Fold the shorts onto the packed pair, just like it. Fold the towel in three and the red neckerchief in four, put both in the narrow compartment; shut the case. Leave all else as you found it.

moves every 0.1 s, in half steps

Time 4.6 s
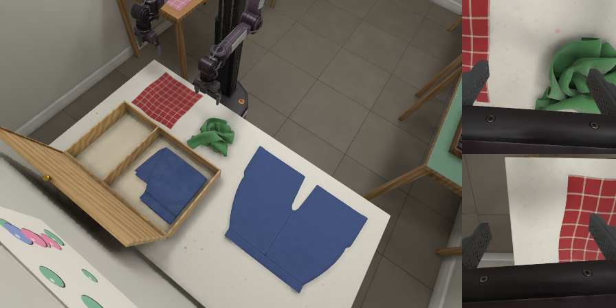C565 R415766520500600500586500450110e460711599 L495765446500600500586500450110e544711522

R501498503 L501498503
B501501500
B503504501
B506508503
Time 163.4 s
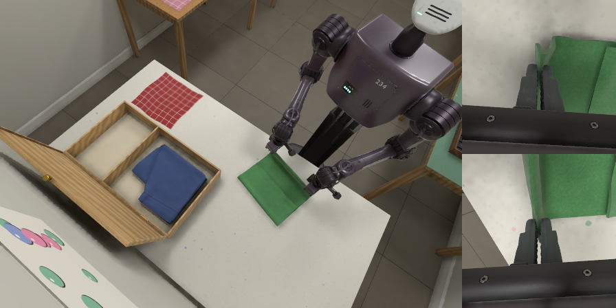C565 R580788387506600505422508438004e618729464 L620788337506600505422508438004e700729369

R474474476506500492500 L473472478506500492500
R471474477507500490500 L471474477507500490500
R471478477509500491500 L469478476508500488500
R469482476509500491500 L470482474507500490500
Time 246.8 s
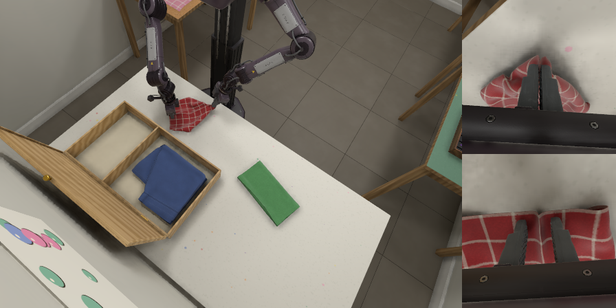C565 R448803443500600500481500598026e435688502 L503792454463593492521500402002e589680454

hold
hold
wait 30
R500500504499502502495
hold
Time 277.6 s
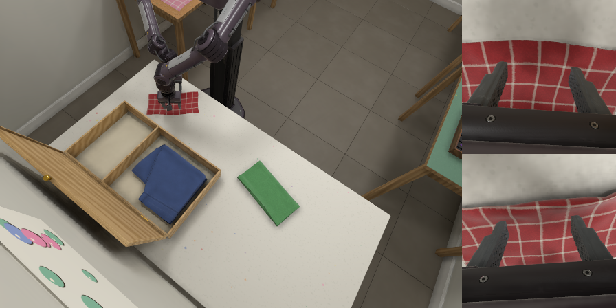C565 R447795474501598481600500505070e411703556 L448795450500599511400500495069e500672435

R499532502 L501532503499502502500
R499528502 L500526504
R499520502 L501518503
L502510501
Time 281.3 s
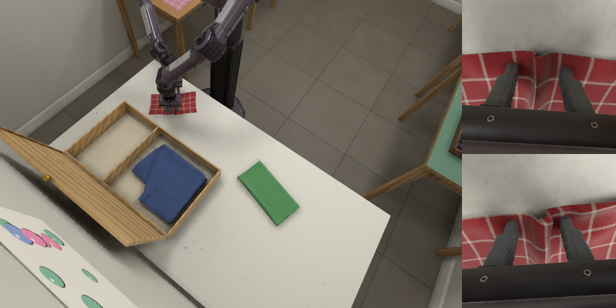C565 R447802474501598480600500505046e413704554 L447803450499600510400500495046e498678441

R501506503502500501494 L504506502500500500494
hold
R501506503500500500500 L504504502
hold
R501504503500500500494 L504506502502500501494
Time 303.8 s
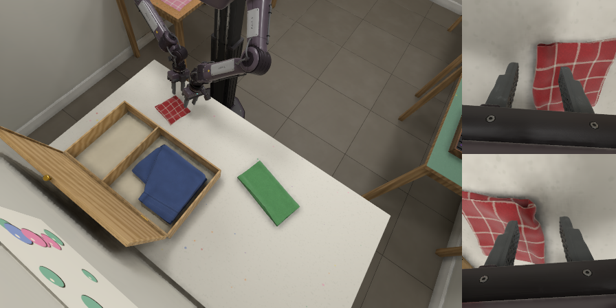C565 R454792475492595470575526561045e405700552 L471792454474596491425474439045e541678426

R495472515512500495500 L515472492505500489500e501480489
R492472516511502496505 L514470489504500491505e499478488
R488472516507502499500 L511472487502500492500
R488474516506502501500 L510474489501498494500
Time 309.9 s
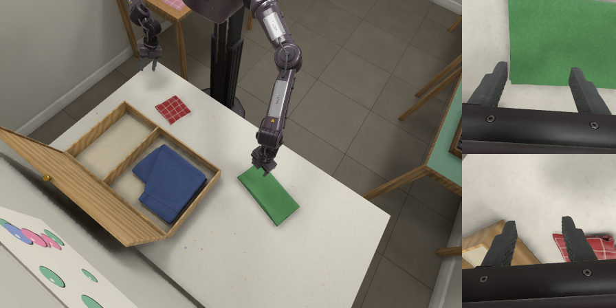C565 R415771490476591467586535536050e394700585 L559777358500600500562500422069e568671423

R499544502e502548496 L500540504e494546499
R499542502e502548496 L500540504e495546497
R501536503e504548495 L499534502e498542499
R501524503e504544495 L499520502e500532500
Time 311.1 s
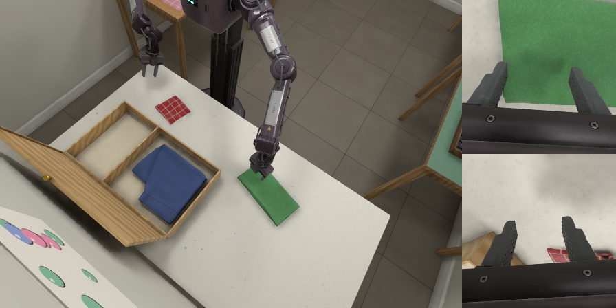C565 R415782490476591467586535536050e394712585 L559790358500600500562500422069e567684422

L500542500
L500538500
L500528500
L501514503
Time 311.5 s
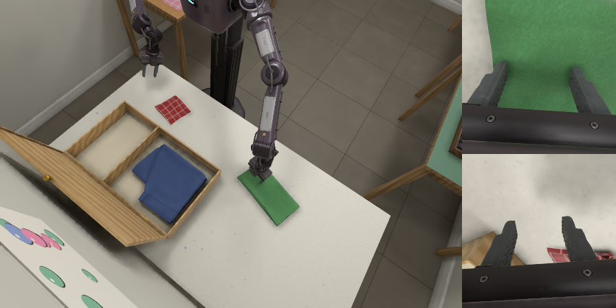C565 R415782490476591467586535536050e394712585 L559799357500600500562500422069e560690421

L500502504
hold
hold
hold
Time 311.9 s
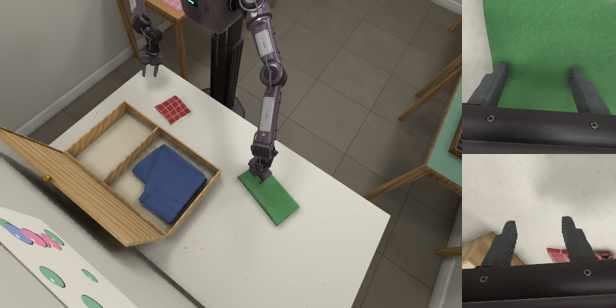C565 R415782490476591467586535536050e394712585 L559800357500600500562500422069e560691422

L498500504
L498504504
L500506504
L500506504
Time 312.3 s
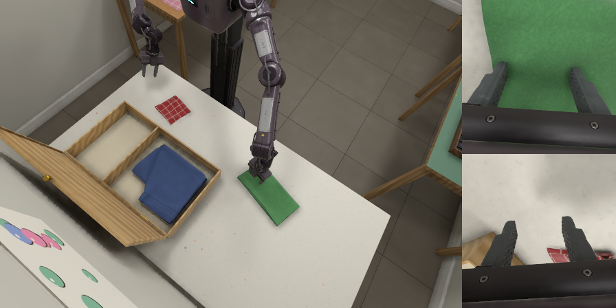C565 R415782490476591467586535536050e394712585 L559800357500600500562500422069e559691422

L500506504
hold
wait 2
L500506504
hold
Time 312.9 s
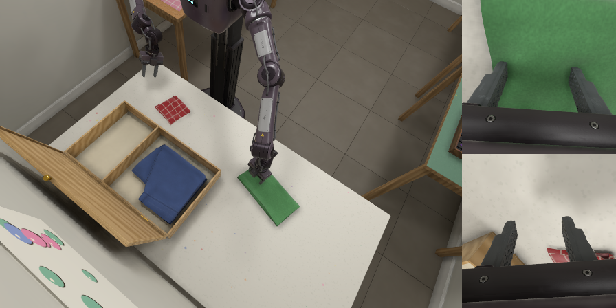C565 R415782490476591467586535536050e394712585 L559801357500600500562500422069e558692421

hold
L500504504500500500495
hold
L500506504
hold
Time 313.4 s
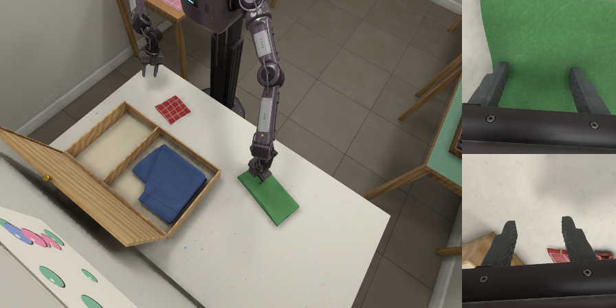C565 R415782490476591467586535536050e394712585 L559801357500600500562500422064e558692421

hold
hold
L500506504500500500494
hold
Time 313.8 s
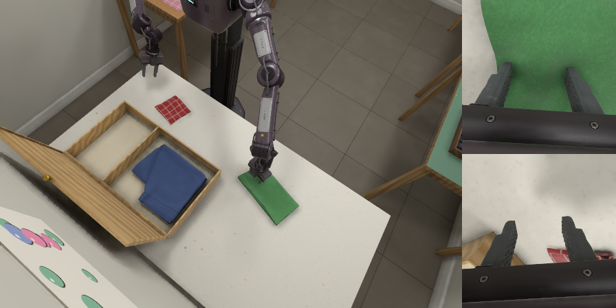C565 R415782490476591467586535536050e394712585 L559801357500600500562500422058e558692421

L500506504501500498494
hold
L500504504500500500493
hold
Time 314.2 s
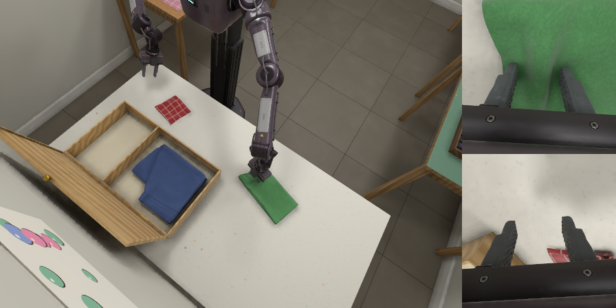C565 R415782490476591467586535536050e394712585 L559801357500600500563500422046e557692421

L500506504500500500494
hold
L500506504500500500494
hold
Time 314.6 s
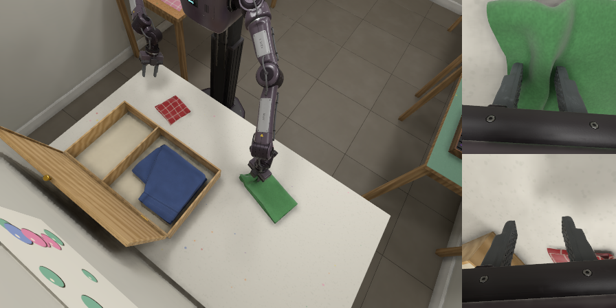C565 R415782490476591467586535536050e394712585 L559801357500600500563500422035e557693421

L500504504500500500493
L500506504
L500506504500500500494
hold
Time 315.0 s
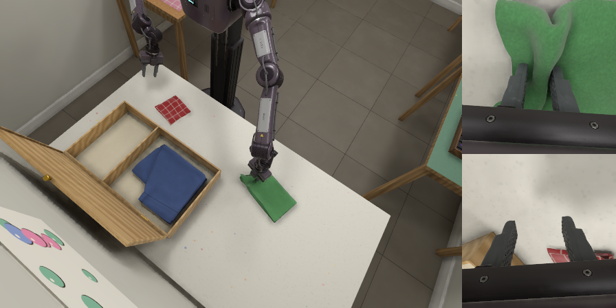C565 R415782490476591467586535536050e394712585 L559801357500600500563500422025e557693421

L499506506500502500492
hold
L502508505500500500492
hold
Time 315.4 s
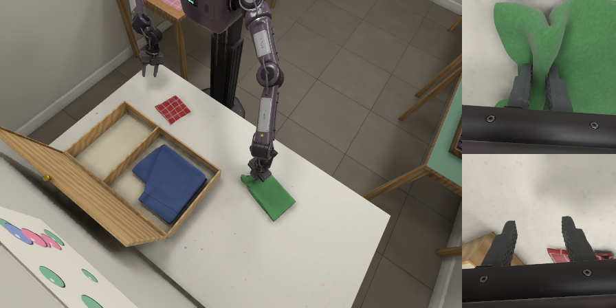C565 R415782490476591467586535536050e394712585 L558801357500600500562500422016e557692421

L500506504500500500492
hold
L502506505500500500493
L502506505500500500493
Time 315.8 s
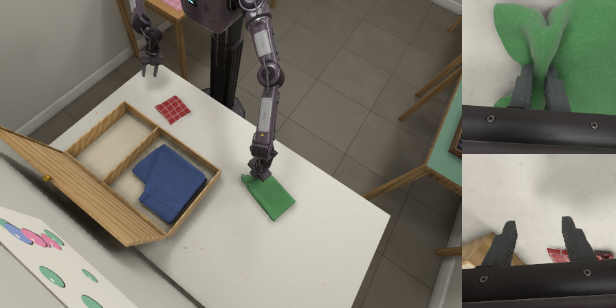C565 R415782490476591467586535536050e394712585 L558800357500600500562500422013e558692421

L502506505501500498494
hold
L502506505500498500500
hold
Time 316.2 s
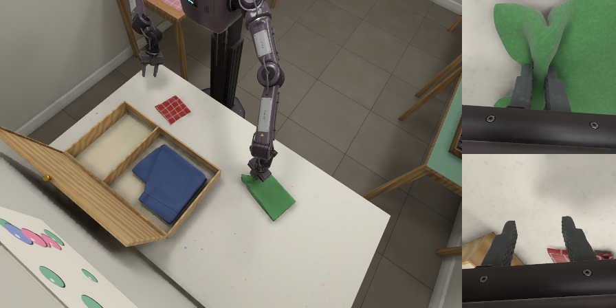C565 R415782490476591467586535536050e394712585 L558801357500600500562499422013e558692421

hold
hold
hold
L502498505
L503488504
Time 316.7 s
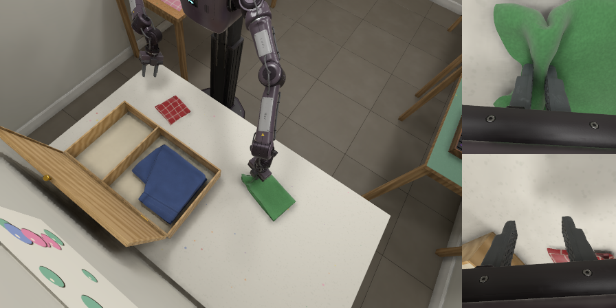C565 R415782490476591467586535536050e394712585 L558800357500600500562499422012e559691422

L504470502499500497500
L504450500495500496500
L506434496491500496500
L507426495488498496500
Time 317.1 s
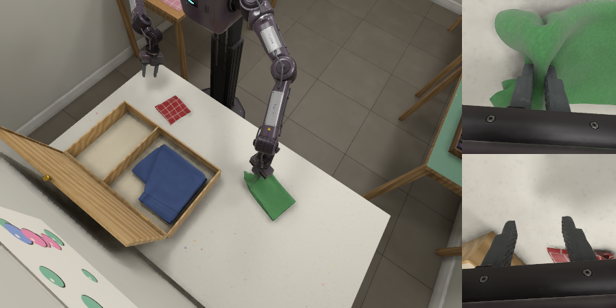C565 R415782490476591467586535536050e394712585 L560791356503600496562495422012e568684423

L508424493486498497500
L508426493484500497500
L506426492482500496500
L504426495479500497500
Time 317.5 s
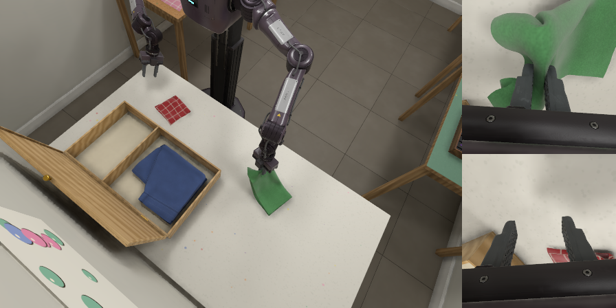C565 R415782490476591467586535536050e394712585 L561772353506598482562482423012e581676428

L503426499479502497500
L501426503479504497500
L497426505480506495500
L494426508480508495500
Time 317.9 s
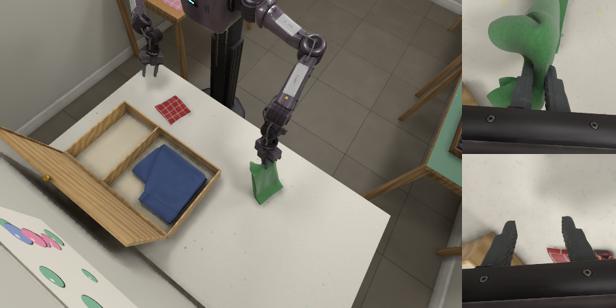C565 R415782490476591467586535536050e394712585 L561756354508594467558469425012e592670437

L491426509478512496500
L492426512478514496500
L491432513478512494500
L491444513483512494500
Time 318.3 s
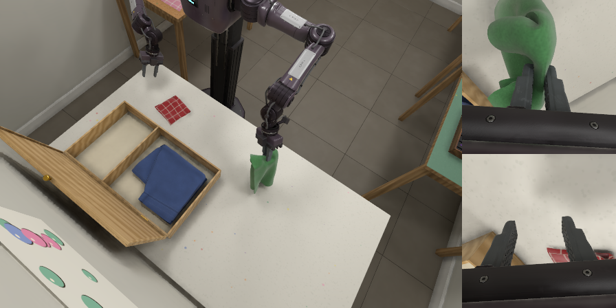C565 R415782490476591467586535536050e394712585 L559741356507588452550455426012e599667446

L491460509487510496500
L495476506490506497500
L497488505
hold
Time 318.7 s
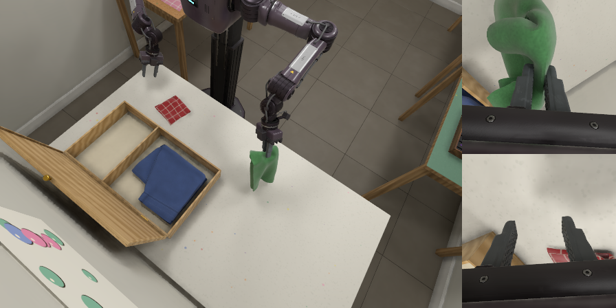C565 R415782490476591467586535536050e394712585 L559737357506585448546451426012e602666450

hold
hold
hold
hold
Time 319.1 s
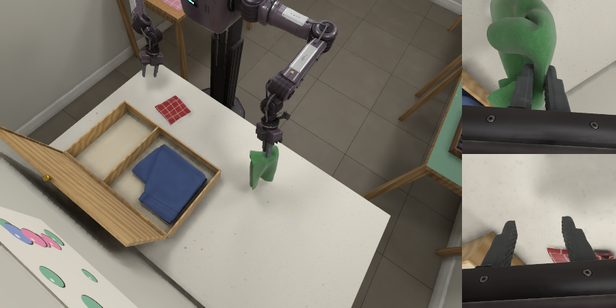C565 R415782490476591467586535536050e394712585 L559737357506585448547451426012e602666450

hold
hold
hold
hold
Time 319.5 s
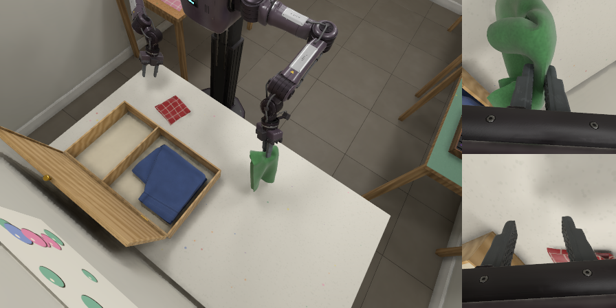C565 R415782490476591467586535536050e394712585 L559737357506585448547451426012e602666450

hold
hold
hold
hold
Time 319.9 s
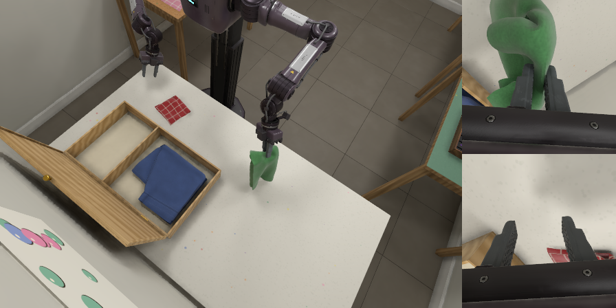C565 R415782490476591467586535536050e394712585 L559737357506585448547451426012e602666450

hold
hold
hold
hold
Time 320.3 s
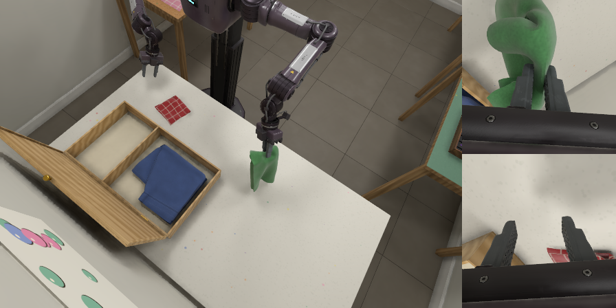C565 R415782490476591467586535536050e394712585 L559737357506585448547451426012e602666450

hold
hold
hold
hold
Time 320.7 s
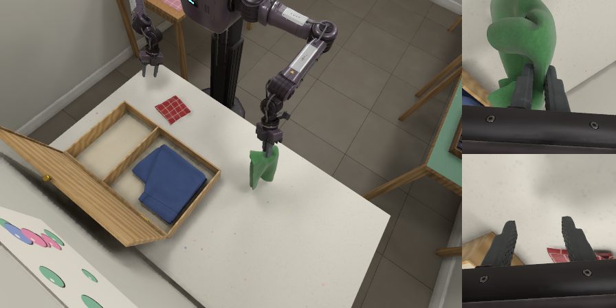C565 R415782490476591467586535536050e394712585 L559737357506585448547451426012e602666450

hold
R501494503e502498496 L499490502e499500497
R501480503e502486496 L499478502e499488497
R499464502e504474497 L500462504e499472497
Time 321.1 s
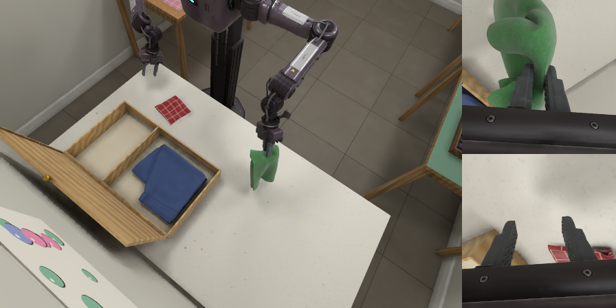C565 R415779490476591467586535536050e394711585 L559734357506585448547451426012e602665450

R498452504e506470496 L500452504e498464499
R500454504e504468495 L501452503e499462497
R498460504e503468495 L501456503e499462497
R498466504e502468496 L498462504e499464497
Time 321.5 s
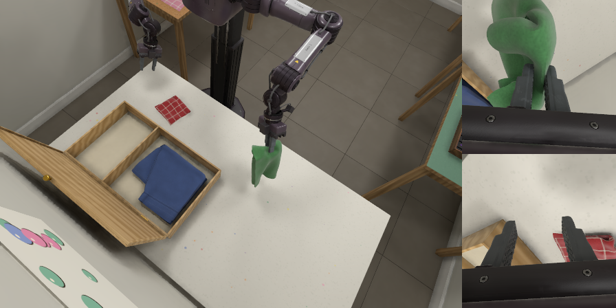C565 R415769490476591467586535536050e395703585 L559724357506585448547451426012e602656450

R499470502e501468498 L498466504e499466497
R501468503e502466496 L499466502e499468497
R500468504e501462498 L501466503e499466497
R500480504e498464499 L501476503e499468497
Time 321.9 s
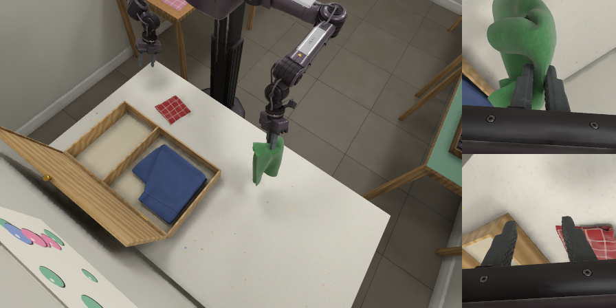C565 R415762490476591467586535536050e395695585 L559717357506585448547451426012e602649450

R498494504e498482499
Re501498498 L498496504498502499500
hold
hold
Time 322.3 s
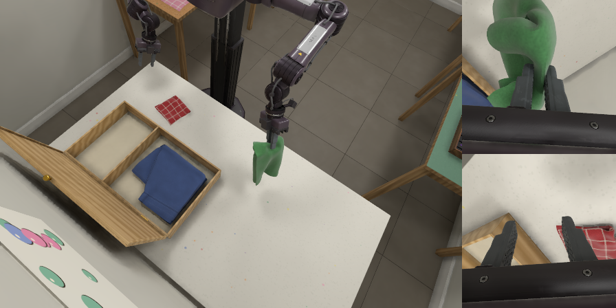C565 R415762490476591467586535536050e395692585 L559717357506585448546451426012e602646450

hold
hold
B502502494
B508506481
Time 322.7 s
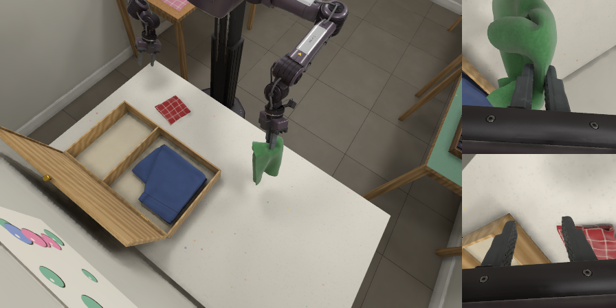C565 R414762491476591467587536535050e395692585 L556716356505585447545451426012e602646449

B515510465
B520513451
B525516441
B528518435
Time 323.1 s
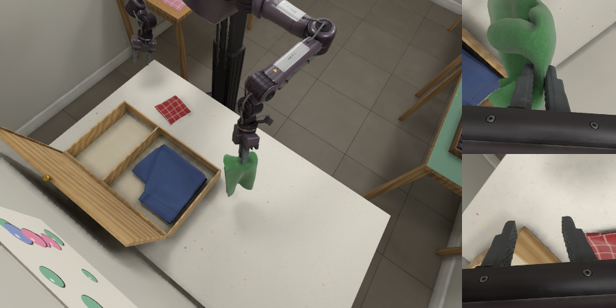C565 R408762493472591471591535523050e402693590 L531717340498585447535451420012e587646425

L498498504 B529518432
B528517433
B525516438
B521514447
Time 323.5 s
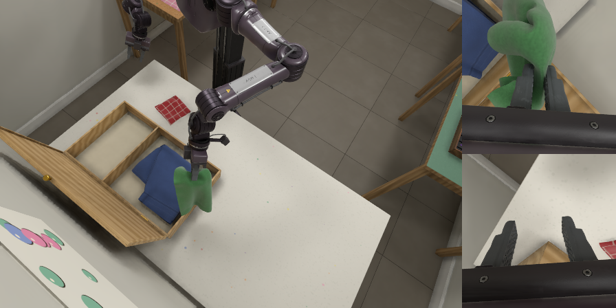C565 R398762499466591478594535502050e413692595 L483717323487585449516451415012e561646396

B517511460
B511507475
B504503490
hold
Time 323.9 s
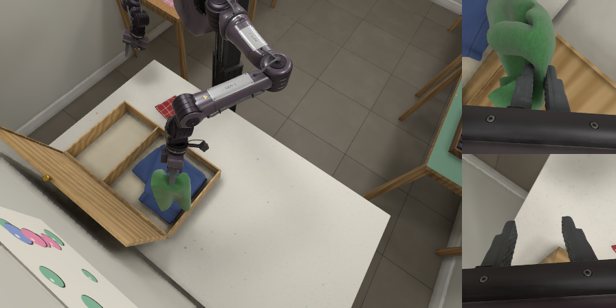C565 R396762502465591480593535496050e418692597 L469717320484585450511451414012e549646386

hold
hold
hold
hold
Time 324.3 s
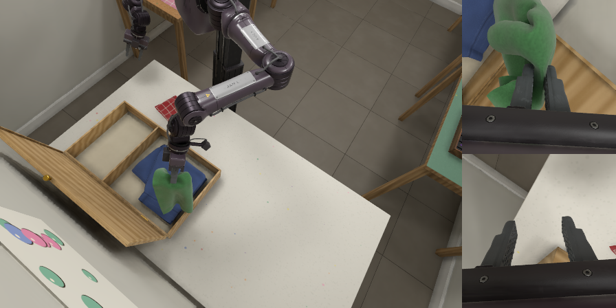C565 R396762502464591480593535496050e418692597 L470717320483585449511451414012e549646386

hold
hold
hold
hold
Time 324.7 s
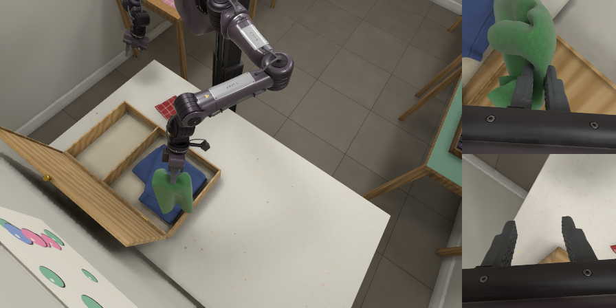C565 R396762502464591480593535496050e418692596 L470717320483585449511451414012e549646386

hold
hold
hold
hold
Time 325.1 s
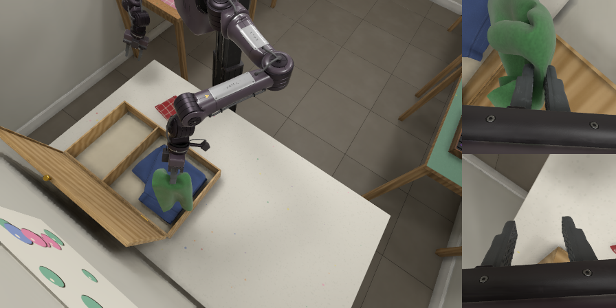C565 R396762502464591480593535496050e418692596 L470717320483585449511451414012e549646386

hold
hold
hold
hold
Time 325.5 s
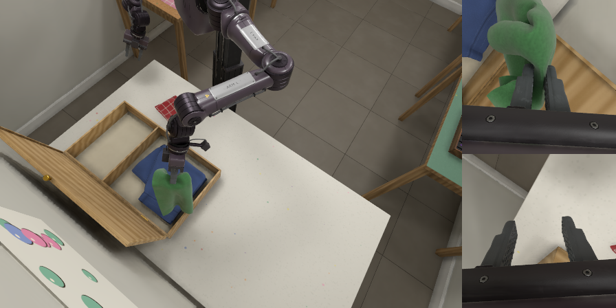C565 R396762502464591480593535496050e418692596 L470717320483585449511451414012e549646386

hold
hold
hold
hold
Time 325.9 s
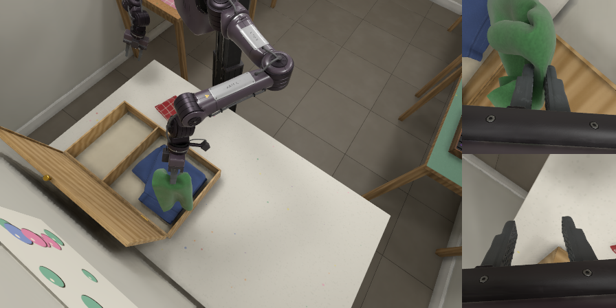C565 R396762502464591480593535496050e418692596 L470717320483585449511451414012e549646386

hold
hold
hold
hold
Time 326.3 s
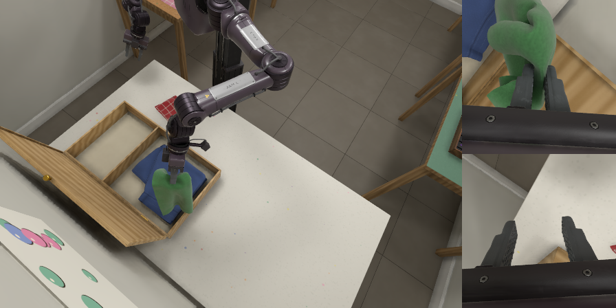C565 R396762502464591480593535496050e418692596 L470717320483585449511451414012e549646386

hold
hold
hold
hold
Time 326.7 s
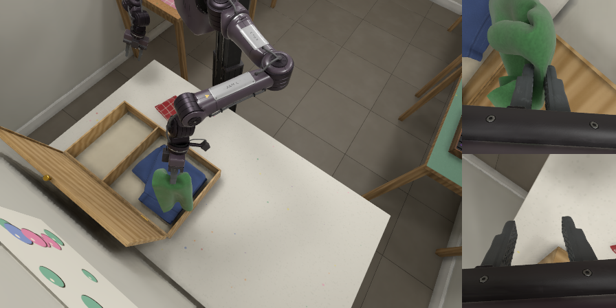C565 R396762502464591480593535496050e418692596 L470717320483585449511451414012e549646386

hold
hold
hold
hold
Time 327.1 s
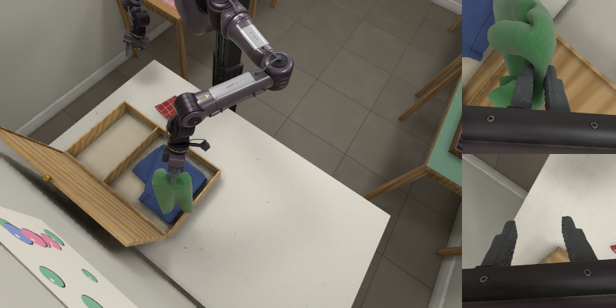C565 R396762502464591480593535496050e418692596 L470717320483585449511451414012e549646386

L494498508499502497500
L485496513497504496500
L470496521496508494500
L455496529496512494500
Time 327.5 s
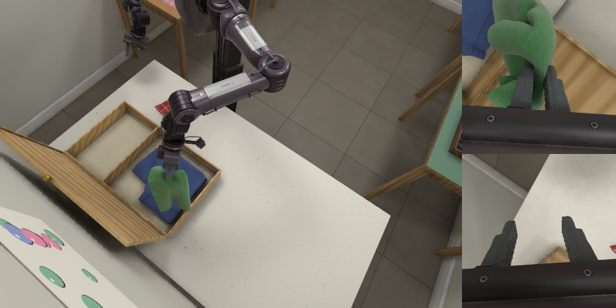C565 R396762502464591480593535496050e418692596 L465717323484584449506449414012e546647384

L444494537495512491500
L438494541494512490500
L437494542494514490500
L438496541495514491500
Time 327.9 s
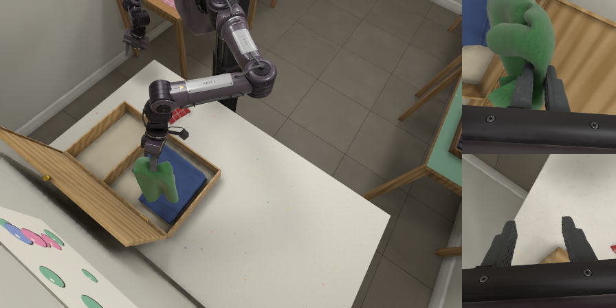C565 R396762502464591480593535496050e418692596 L451716331485583447495446416012e536648379

L438496541495514491500
L438496541495514491500
L437496542495512491500
L437496542497512492500
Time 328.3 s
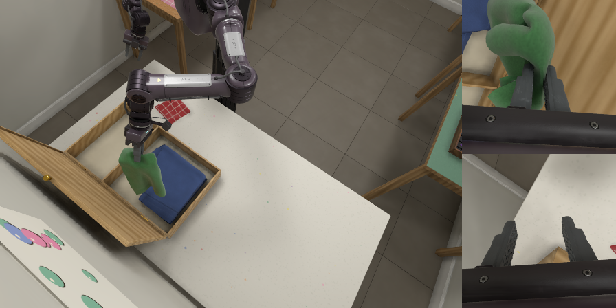C565 R396762502464591480593535496050e418692596 L436716340485583446484444419012e522650375

L437496542497512492500e424500492
L437498542497512492500e423492493
L434496543498512495500e426486497
L436498544498514495500e427478504
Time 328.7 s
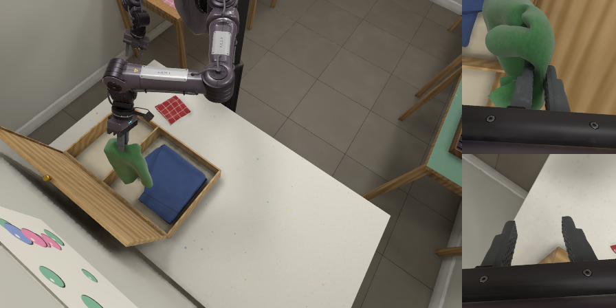C565 R396762502464591480593535496050e418692597 L422716349484583447474444421012e506649374

L433500545499514497500e427472504
L432498547498514499500e429472509
L431498549500516500500e433468514
L432500547502516501500e434470517
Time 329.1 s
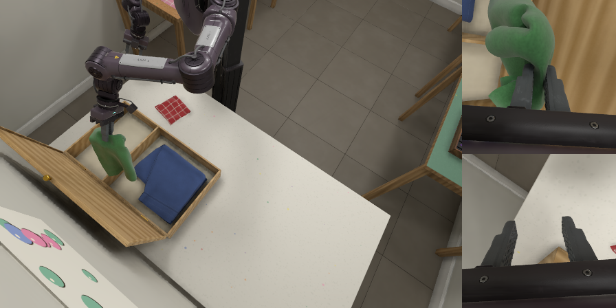C565 R396762502464591480593535496050e418692597 L406716359480583448466444424012e491642376

L434500543502514501500e439482519
L436502544502514501500
L439504542502516501500
L443502539503514499500
